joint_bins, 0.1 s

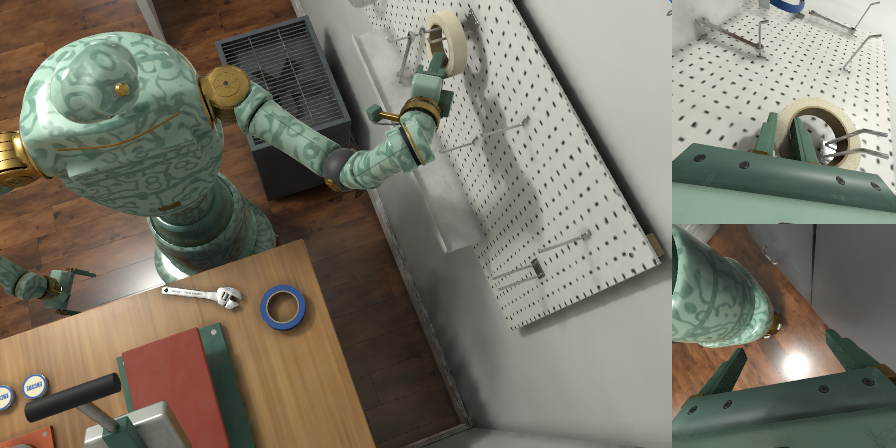R joints -2 61 -55 78 -69 26 -104, 193 -375 579, 11 45 -88, 89 -45 -12, 110. L joints 89 35 5 76 25 141 64, 273 620 1400, -76 60 -24, -27 5 96, 20. Torso joints 321. Camera 779 243 2252, -31 11 -95, 33 94 0

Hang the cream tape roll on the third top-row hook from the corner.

128 128 128 128 128 128 128 255 128 128 128 128 128 128 128 93 128
